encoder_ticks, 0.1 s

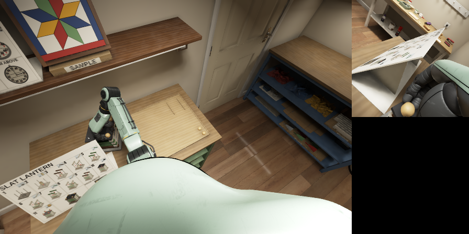R joints -11 30 78 39 -110 -87, 579 220 190, 0 0 -100, -37 93 0, 24, tips 19 34 148, 30 77 150, 8 77 150, -13 48 80. Torso joints 818. Base. Camera 97 -23 936, 52 -18 -83, -33 -95 0
1919,2389,2937,2493,793,1061,24,19,34,148,30,77,150,8,77,150,-13,48,80,818,0,0,2048

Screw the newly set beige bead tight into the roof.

1922,2380,2952,2494,805,1088,17,19,38,148,30,74,150,8,74,150,-13,48,80,818,0,0,2048
